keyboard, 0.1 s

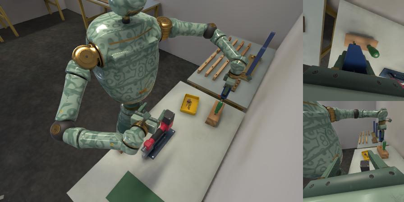R 25 583 461, 42 17 89, 90 1 -43, 85. L 506 736 745, 1 100 -1, -54 0 -84, 42. Base. Camera 968, 2 75 66, 100 -2 0

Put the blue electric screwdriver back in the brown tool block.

L> f12 x10
